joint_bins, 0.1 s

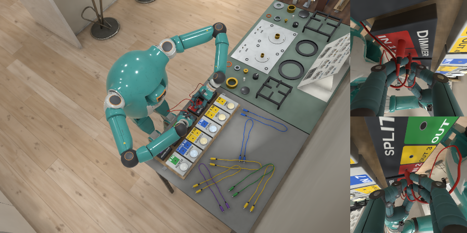R joints 88 55 -71 112 123 -53 -129, 349 28 61, -37 66 -66, -93 -27 25, 3, tips 0 -10 145, 12 10 147, -12 9 146. L joints 88 80 -80 120 -44 52 20, 346 105 59, -30 -68 -67, 94 -33 -8, 4, tips 0 12 145, 12 -8 146, -12 -10 147. Torso joints 442. Base. Camera 924 -509 1475, -39 30 -87, 77 62 -13

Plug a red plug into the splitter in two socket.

128 128 128 128 128 128 128 0 128 128 128 128 128 128 128 128 128 127 128 128 128 128 128 128 0 128 128 128 128 128 128 128 128 128 128 128 128 128
